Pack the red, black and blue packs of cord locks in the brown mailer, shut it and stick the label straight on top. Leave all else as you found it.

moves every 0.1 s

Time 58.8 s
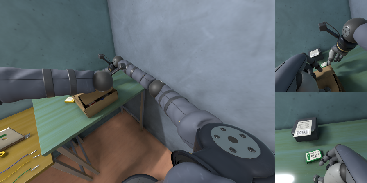C540 R428596393449574456454520587013t515528624i515568625m507544574r490540566l478539559e524573342 L451576359497587548569537438026t515481624i515424625m506456574r490460566l479461560e413519268

L501516499499499499500e494519506
L501516499499499499500t499496500e495517505
Rt498493501 L501514499498500497500
Rt498494501 L501512499496500495500
L501510499492500492500t499496500
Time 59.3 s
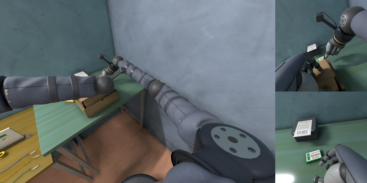C540 R428596393449574456454520587014t515526624i515568625m507544574r490540566l478539559e524572342 L453583358503590544571529436030t514484625i515421625m506456574r490460566l479461560e411526270

Rt498494501 L500510500489500489500i500502500
L499509500488499487500t500493499i500503500
L499508500488499486500t501493499i500504500
L500506499488500486500t502490498i500508499m500500497r500499498l500500498
L501506499489500487500t502489498i500509499r500500497l501500497
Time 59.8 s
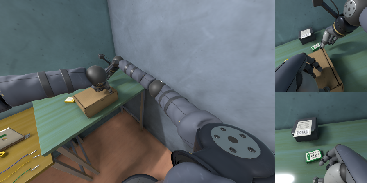C540 R429596393449574456454520587018t514522625i515568625m507544574r490540566l478539559e524572342 L454586357523594525575499434022t515477624i515425625m506456573r490460565l479461559e407530269

Rt499498500 L501505499491500490500t501493499m500500497
Rt500501499 L502504499494501493500t500507501i500498500m500500502r500500502l500500502
Rt501502499 Li500495501m500500503r500500502l500500502
Rt501502499
Rt501502500 L501502500499500499500i499495501r500500501
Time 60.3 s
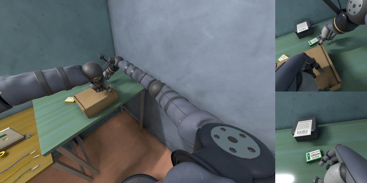C540 R429596393449574457455520587016t514524624i515568625m507544574r490540566l478539559e525573342 L454587356531593519574489434026t515482624i516426625m506456574r490460566l479461559e405532269

Li499495501
L500503501t500501500i499495501
Rt500501500 Li499494501
R498498502 L499500501
R495496504501500500500t500499500i500502500 L497497500500500500500t500495500i499502500
R491494504505500500500 L491494496503501499500i500506500
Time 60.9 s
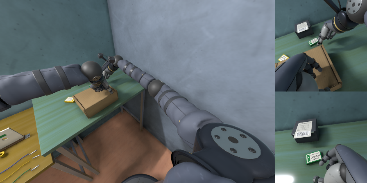C540 R427595394449575458455518587016t515525624i515568625m507544575r490540566l478539559e523572341 L454586356531593519574489434026t515481624i514424626m506456574r490460566l479461559e405532268

R488492503509499500500 L484490492506502498500t500495500
R486490501513499500500 L476490487510503496500t500496500i501507500
R485491501516499500500 L470493483513504496500t500496500
R485492501517499499500 L467496481515504496500t500499500
R485492500517499499500 L466496482515505495500t500496499i500506498m500500499r500500499
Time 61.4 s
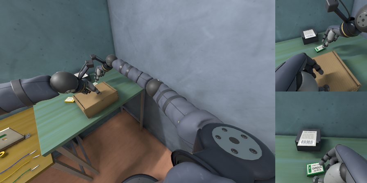C540 R420590396451584478453495588017t515525624i515569625m507544575r490540566l478539559e521570341 L439582349539585537569500428016t515475624i515432626m506456574r490460566l479461559e388533254

R485492500517499500500e499497500 L466497481515505495500t500498500i500500499m500500501r500499500
R485493500517499500500 L467497481515505495500r500499500
R485493500517499500500 L469497482514504496500m500500501r500500501
R485493500517499500500 L471497484512504496500
R485493500517499500500 L477498488510503497500
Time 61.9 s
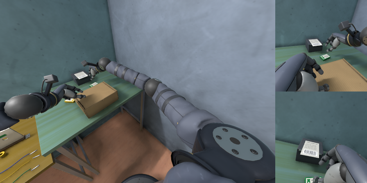C540 R412587397451587505451468581017t515525624i515570625m507544575r490540566l478539559e519570341 L423580340549570553563513424014t515474624i516432625m506456575r490460567l479461559e371544231

R486493500517499500500 L485498493507502498500
R486493500517499500500 L493499497
R486494501517499500500
R485494500517498500500
R486495501517498500500
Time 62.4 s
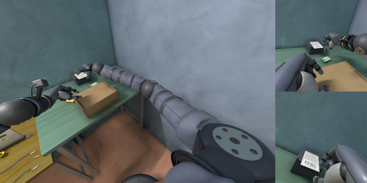C540 R404583398451582531448444565017t515525624i515570625m507544575r490540566l478539559e515571339 L420579339550567555562516424014t515474624i516432625m506456575r490460567l479461559e369547225

R486495500517499500500
R487495500515499500500
R490496500512499500500
R494497500508500500500
R497498500
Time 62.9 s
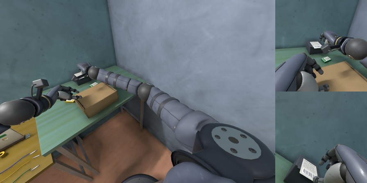C540 R398580399451573547447432551017t515525624i515570625m507544575r490540566l478539559e510573337 L420579339550567555563516424014t515474624i516432625m506456575r490460567l479461559e369547225

R499499500
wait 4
R501500500
hold
hold
hold
R499503501
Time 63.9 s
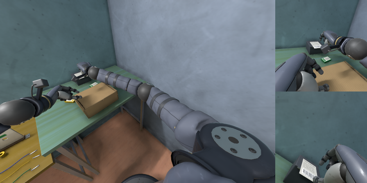C540 R398580399451573547447432551017t515525624i515570625m507544575r490540566l478539559e510573337 L420579339550567555563516424014t515474624i516432625m506456575r490460567l479461559e369547225

R498506503
R495512505
R494516506500499500500
R493517506
R493514507
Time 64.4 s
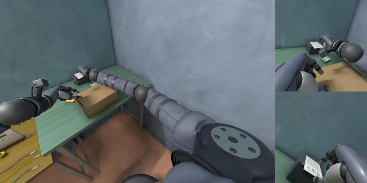C540 R396587402451573547447432551017t515525624i515570625m507544575r490540566l478539559e506574334 L420579339550567555563516424014t515474624i516432625m506456575r490460567l479461559e369547225

R494510506
R495506505
R496503503
R498501502
R499500501
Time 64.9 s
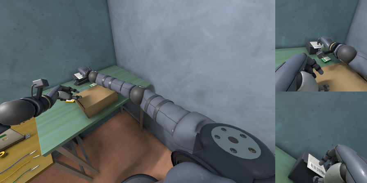C540 R393590404451573547447432550017t515525624i515570625m507544575r490540566l478539559e501574332 L420579339550567555563516424014t515474624i516432625m506456575r490460567l479461559e369547225

hold
hold
Rt501505500i500496500
Ri500495500
Rt500505500
Rt500504500i500495500
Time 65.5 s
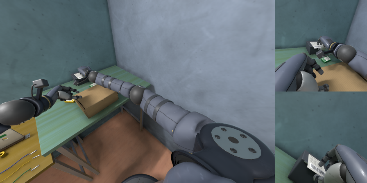C540 R393590404451573547447432550010t515529624i515565625m507544575r490540566l478539559e500574332 L420579339550567555563516424014t515474624i516432625m506456575r490460567l479461559e369547225

Rt500504500i500495500
Rt500504500i500495500
Rt500504500i501495500
Rt500504500i501495500
Rt500504500i501495500
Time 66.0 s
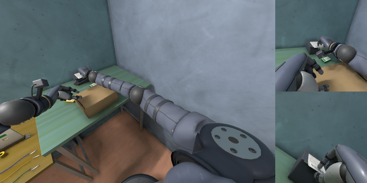C540 R393590404451573547447432550001t515535624i516558626m507544575r490540566l478539559e501574332 L420579339550567555563516424014t515474624i516432625m506456575r490460567l479461559e369547225

Rt499505500i500495500
Rt499505500i500494500
Rt500502499i500497499
Rt501505498i501493497m500500498r500500499l501500499
Rt502509496i502489495m500500497r500500497l501500497
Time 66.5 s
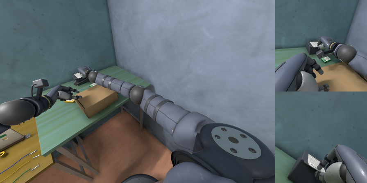C540 R393590404450573547447432550000t515538624i516555626m507544574r490540566l478539559e501574332 L420579339550567555563516424014t515474624i516432625m506456575r490460567l479461559e369547225

R500500500t501510496i502488495
R500496500m500500497r500500497
R501492499500500500500m500500497r500500497l500500498
R502483497501500501500t500506498i502488495m500500497l500500498e507492507
R505472495501500502500i502489496m500500497r500500497l500501498e511491510
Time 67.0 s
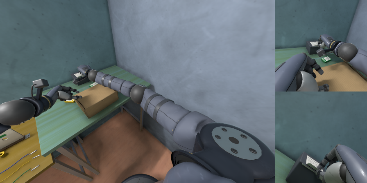C540 R393587404450573547447431550000t515542623i517552624m507544569r491540561l479540555e502572333 L420579339550567555563516424014t515474624i516432625m506456575r490460567l479461559e369547225

R508464493500501502500m500500497r500500497l501501498e515491510
R511463489500501503500e518494511
R515466483501501503500t501506498m500500497r500501497l500501498
R521473476501501504500
R526483470501501504500
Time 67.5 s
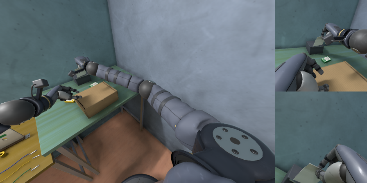C540 R400569396447569549452428550000t515541623i517552625m507544565r491541557l479541552e513571339 L420579339550567555562516424014t515474624i516432625m506456575r490460567l479461559e369547225

R529492466501501504500m500501498r499501499l500501498
R530498465501502503500e533518504
R530500464501502503500e531517502
R530501463500501504500m500500499r500502499e529517500
R530502463500501504500e526517498
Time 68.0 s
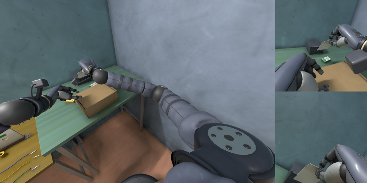C540 R416566377444564552459424550000t515541623i517552625m507545563r490542556l478542551e530581340 L420579339550567555562516424014t515474624i516432625m506456575r490460567l479461559e369547225

R530502463501501503500e525515497
R530502463501501503500e523514496
R529501465501501503500e520514495
R526501468500502503500e517511496
R520502475500501503500
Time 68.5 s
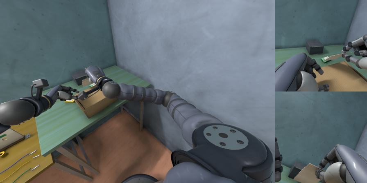C540 R431566359441560554465420549000t515541623i517552625m507545563r490543556l478542550e542588338 L420579339550567555562516424014t515474624i516432625m506456575r490460567l479461559e369547225

R512502483
R505501492
R501500498
hold
hold
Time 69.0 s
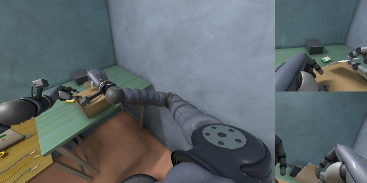C540 R435567353440559555467420550000t515541623i517552625m507545563r490543556l478542550e544590337 L420579339550567555563516424014t515474624i516432625m506456575r490460567l479461559e369547225

R500502500
R501505500501500500500
R502509500
R502512500501499499500
R503513498 L501500505499500501500
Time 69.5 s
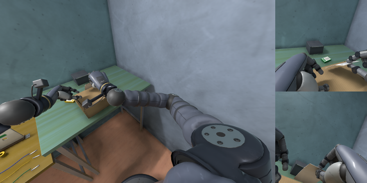C540 R436570353440558555466419548000t515541623i517552625m507545563r490543556l478542550e546592336 L420579339550567555563516424014t515474624i516432625m506456575r490460567l479461559e369547225

R505513497 L501501513498500502500
R506514495 L500503523496499505500e510487524
R507514494e509505497 L500503531495499507500r500500499
R508514493 L500503536494499508500
R507514494 L501505537494498508500
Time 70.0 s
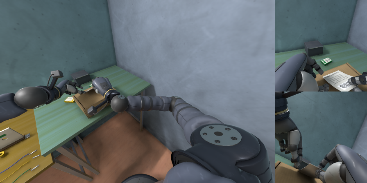C540 R439577350440558555466419548000t515541623i517552625m507545563r490543556l478542550e551595334 L420581352543575550562515423014t515474624i516432625m506456575r490460566l479461559e375541239

R506515495 L502506534494498507500
R505514496 L503509529495498506500
R503511496 L504509520
R501507497 L504510512
L502509505500500501500
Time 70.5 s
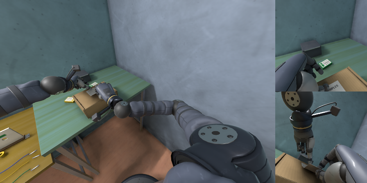C540 R441584348440558555466419548000t515541623i517552625m507545563r490543556l478542550e554598331 L421586365536582545562515423014t515473624i516432625m506456575r490460566l479461559e384540252

Rt501505499i501494498 L501506501
Rt500502499i500498499 Lt499501500
Rt500499500i500501500
Rt500498500i500502500 L500504501t498502501
Rt500496500i500503500 Lt497502501
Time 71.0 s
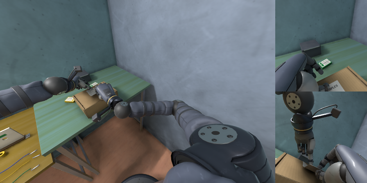C540 R441584348440558555465419548000t515540623i517553625m507545563r490543556l478542550e554599332 L421586366535582545562516423013t517472624i516432625m506456575r490460566l479461559e385540253

Rt500495500i499504500 Lt497503501
Rt500490501i498509501m500498503r500498504l500498504
Rt501489501m500498505l500499503 Lt496503500
Rt500490501i499506500m500499508r500498507l501498506 Lt496503500
Rt501493501i500503500r500500504l500499502
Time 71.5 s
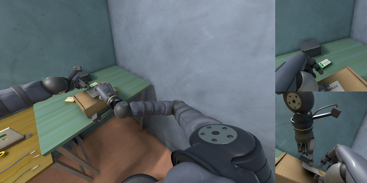C540 R441584349440558555465419548009t515528624i515562625m507543568r490541560l478541554e554598332 L422586366535582545562516423013t516473624i516432625m506456575r490460566l479461559e385540253

Rt501495500r500500503l501498503
R502499499m499500502r500500502l500499503 Lt496503501
R504499497m499500502r500500502l501499503 Lt496504501
R508498493499499499500t500498500m500500502r500500502
R512498490499499497500t500499501m500500502r500500502l500500501 Lt495503500
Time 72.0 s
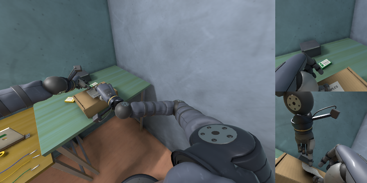C540 R443584347440559554465420548014t516524624i516564625m506543573r490541564l479539559e555598332 L422586366535582545562516423014t516473625i516432625m506456575r490460566l479461559e385540253

R515500489498498494500t499504500e511489504
R517503489497498492500t500505500r500499501e514486505
R519507492497497491500
R521511494497497491500
R519514497497497492500t500501500
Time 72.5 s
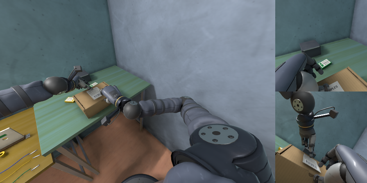C540 R453586342447569549452428550010t515529624i516564625m506543574r490540566l478539559e564592333 L422586366535582545562516423014t516473624i516432625m506456575r490460566l479461559e385540253

R515516499497498493500
R508516501498499495500 Lt495504500
R502514502
R499511503 L501505498
R498508502 L504505496
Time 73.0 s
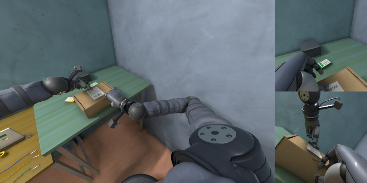C540 R457594341451574546446433551009t515529624i516564625m506543574r490540566l478539559e570592331 L422586366535582545562516423013t515473624i516432625m506456575r490460566l479461559e385540253

L508505492
Ri499502500 L511505489t495507502
L513505487t495508502
L514505487t495510502
Ri499503501 L515505487
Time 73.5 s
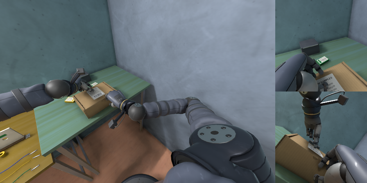C540 R457595342451574546446432551009t515529624i515563625m506543574r490540566l479539559e570592331 L427586361535582546562516423010t515469624i516432625m506456575r490460566l479461559e384540252

L515505487t496512502
Ri499504501 L516505486t496514502
L515506486t496516502
Ri499505501 L515507486t496516502
L514506487t496515501
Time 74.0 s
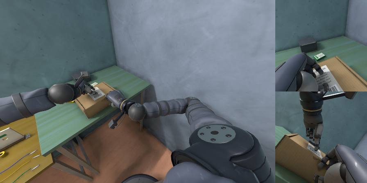C540 R457595341451574546446432551009t515529624i515562625m506543574r490540566l479539559e570592331 L434586354535582546562516423012t515471624i516432625m506456575r490460566l479461559e383541251

L513506488t496515501e500499500
Ri499506501 L511506490e501499501
L509506492e501500501
L507507493
Ri499506501 L506507494
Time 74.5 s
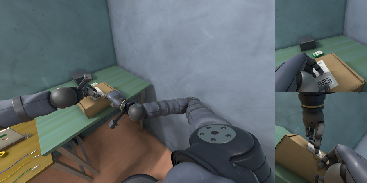C540 R457595341451574546446433551009t515529624i515563625m506543574r490540566l479539559e570592331 L439587350535582546562516423016t516475625i516432625m506456575r490460566l479461559e383539251

hold
L503506498t494510501
Lt494509501
Ri499507501
hold
L501506499t494508500
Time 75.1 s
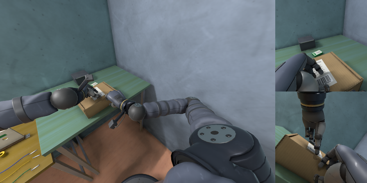C540 R457595341451574546446433551009t515529624i515563625m506543574r490540566l479539559e570592331 L440587349535582546562516423016t515475625i516432625m506456575r490460566l479461559e383539251

R501498500 L501503499
R502494499 L500499498t494514500i499494501
R501486502i499506501 L496492495t495524499i500486501
R499478506t500496500i499509500 L490484491t496524498
R493474513t499487500i499518499e493482512 L484478486t501509499
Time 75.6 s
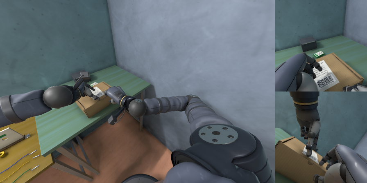C540 R457588343451574546446432551015t515527624i514572626m506543574r490540566l479539559e570590332 L438582346535582545562516423045t510498624i515420626m506456575r490460566l479461559e382537248

R489473519t499486500i500512499e490481513 L479476482t504495500
R489480519t500489500i501505499e491488509 L476476480t505490501
R492488514i501498500e493494505 L475477480t503492501
R496494508e497496503 L476478481t502496500
Re500499501 L479479483
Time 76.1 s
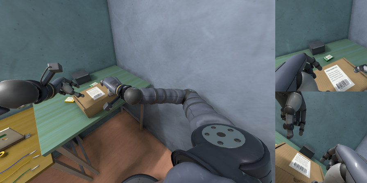C540 R453580350451574546446433551032t515514624i515580625m506543574r490540566l479539559e566583337 L425569336535582545562516423036t515489624i515419626m506456575r490460566l479461559e375531232

R501500500500500500500 L484484487
L490490491
L495495496
L498499499
R500500500
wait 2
